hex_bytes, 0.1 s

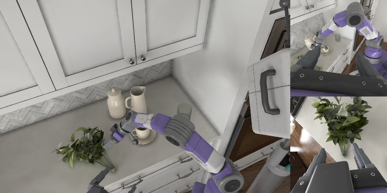R -230 1090 699, -65 76 -6, 26 29 92, 72. L -114 767 343, 44 36 82, 80 25 -54, 94. Camera 1304, -3 73 68, 100 4 0

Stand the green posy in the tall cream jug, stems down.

7DD8338367DA778891275800800800800800800000
